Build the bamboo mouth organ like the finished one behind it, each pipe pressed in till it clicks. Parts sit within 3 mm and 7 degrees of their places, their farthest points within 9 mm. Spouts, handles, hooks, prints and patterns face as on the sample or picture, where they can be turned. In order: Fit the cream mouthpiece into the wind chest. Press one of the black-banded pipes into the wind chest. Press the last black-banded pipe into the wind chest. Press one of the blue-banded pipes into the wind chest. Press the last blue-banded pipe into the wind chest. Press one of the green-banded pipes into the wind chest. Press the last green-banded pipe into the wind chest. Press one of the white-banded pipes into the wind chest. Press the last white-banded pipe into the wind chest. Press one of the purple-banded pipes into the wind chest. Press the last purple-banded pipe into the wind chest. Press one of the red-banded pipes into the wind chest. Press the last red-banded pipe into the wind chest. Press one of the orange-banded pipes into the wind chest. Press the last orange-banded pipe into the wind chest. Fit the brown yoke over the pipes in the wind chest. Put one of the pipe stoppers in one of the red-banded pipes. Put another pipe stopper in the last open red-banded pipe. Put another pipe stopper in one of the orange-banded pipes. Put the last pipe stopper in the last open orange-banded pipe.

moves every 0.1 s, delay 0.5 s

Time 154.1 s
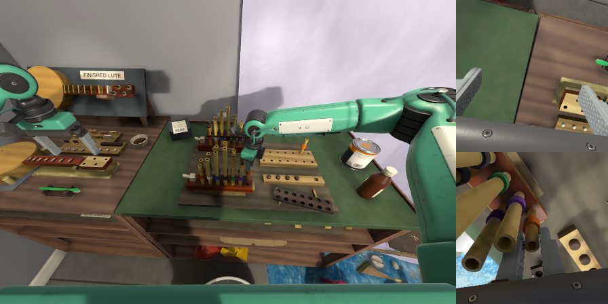C543 R520623355500600500544500590028e605542325 L382584335500600499400500499110e339552255

R542495523500507500500e521499487
R547497526500508500500
R549498527500509500500
R549498527500509500500
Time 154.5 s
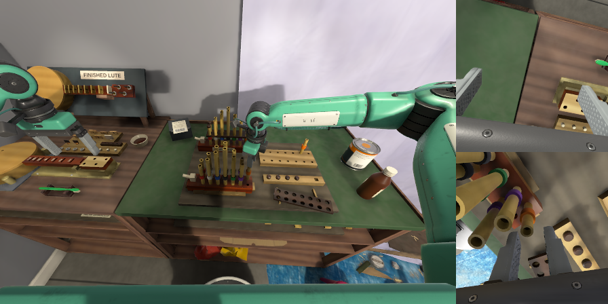C543 R522616356500600500545500589027e608539323 L382584335500600499400500499110e340552255

R548498527500508499500
R548498527500508499500
R548499527500508500500e508503494
R548500527500508500500e505502496
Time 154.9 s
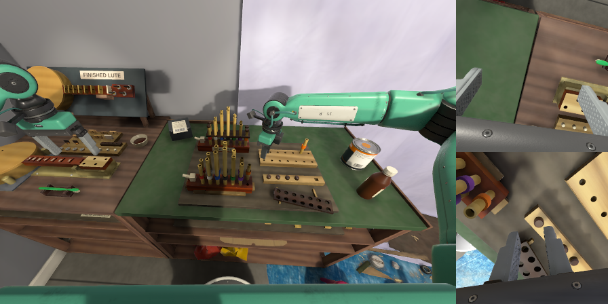C543 R539614366500600500554500584027e616539318 L382584335500600499400500499110e339552255

R548502527501508500500
R548505527501509500500
R546507526500508499500
R543509525500507499500
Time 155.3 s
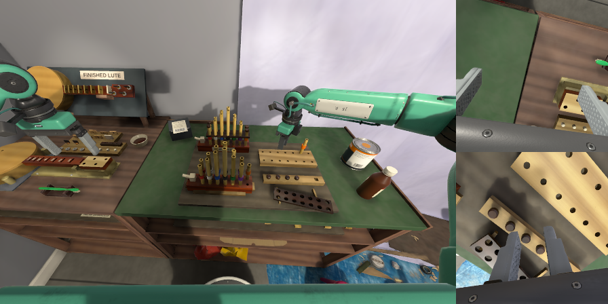C543 R559613379501600499564500577027e624541313 L381584335500600499400500499110e339552255

R534512520501505500500
R526514514
R516516508
R507518503
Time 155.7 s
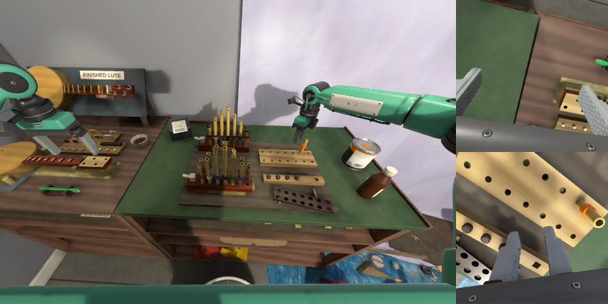C543 R580615391500600499574500568027e626543311 L381584335500600499400500499110e339552255

R502517500
R500514499
R500508499
hold
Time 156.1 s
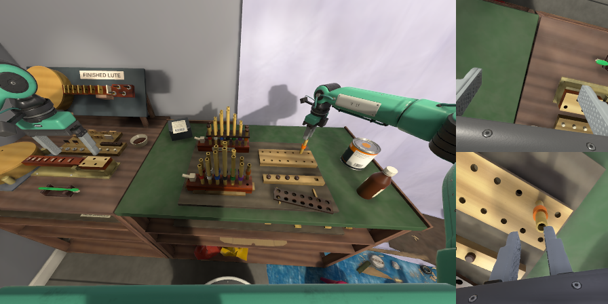C543 R595620400500600499578500562027e624548313 L381584335500600499400500499110e339552255

hold
hold
hold
R500499499
